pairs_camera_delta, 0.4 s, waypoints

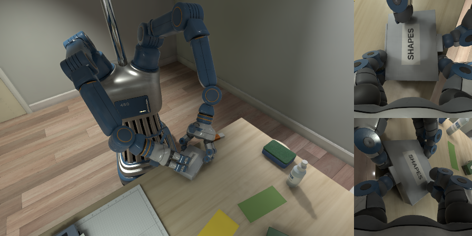R 12 146 688, 86 36 35, 32 16 -94, 52, tips 0 -39 116, 15 36 118, -14 36 118. L 69 129 722, -26 96 8, -84 -27 48, 75, tips 0 47 116, 16 -51 117, -14 -51 117. Camera 608, -6 -74 -67

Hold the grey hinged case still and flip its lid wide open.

R: position x=+2 y=-3 z=-9 rotation rx=+6.0 ry=+2.7 rz=+2.3 grip=-12 thumb thumb_x=+0 thumb_y=+1 thumb_z=+0 index index_x=+0 index_y=+0 index_z=+0 middle middle_x=-1 middle_y=-1 middle_z=+0 | L: position x=-2 y=+1 z=+3 rotation rx=-0.9 ry=+1.1 rz=-1.0 grip=-15 thumb thumb_x=+0 thumb_y=-22 thumb_z=-5 index index_x=-1 index_y=+22 index_z=-3 middle middle_x=-1 middle_y=+21 middle_z=-2
